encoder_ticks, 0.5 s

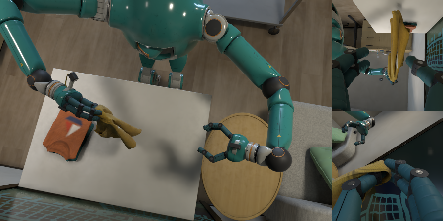R joints -14 130 45 108 57 35 90, 514 -101 473, 35 93 10, 41 -25 88, 0, tips 0 -7 146, 12 2 147, -12 1 147. L joints 90 75 -32 69 -39 101 26, 521 251 356, -15 -85 -51, 99 -17 -1, 60, tips 0 39 145, 12 -38 146, -12 -38 146. Torso joints 405. Base. Camera 615 136 1179, -20 -4 -98, -17 99 -1
1885,3523,2555,3274,2702,2447,3072,0,0,-7,146,12,2,147,-12,1,147,3073,2900,1687,2836,1602,3198,2346,60,0,39,145,12,-38,146,-12,-38,146,405,0,0,2048

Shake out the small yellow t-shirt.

1994,3436,2524,3263,2506,2510,3054,1,0,24,124,12,-24,130,-12,-25,131,3074,2900,1687,2837,1602,3198,2347,61,0,39,145,12,-38,146,-12,-38,146,405,0,0,2048
